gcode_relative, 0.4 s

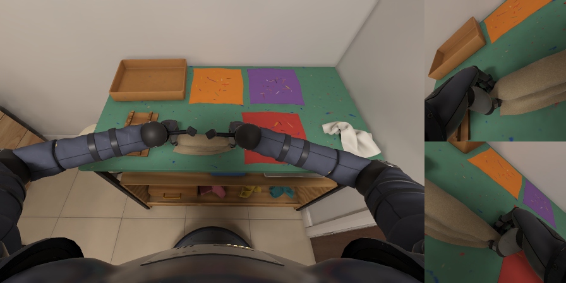R 496 -76 795, -1 5 -100, 100 -4 -1, 14, tips 15 32 123, 21 61 125, 4 62 125, -12 57 122, -28 60 109. L 503 142 795, -1 -5 -100, -100 -6 1, 11, tips 15 -34 123, 21 -59 125, 4 -62 125, -12 -56 121, -27 -58 109. Base. Head 0 58. Camera 119 0 1404, 53 0 -85, 0 -100 0

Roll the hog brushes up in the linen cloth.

T1 G91 G1 X0.0 Y0.0 Z0.7 A0.0 B0.0 C0.0 S11.0
T2 G91 G1 X0.0 Y0.0 Z0.0 A0.0 B0.0 C0.0 S8.0
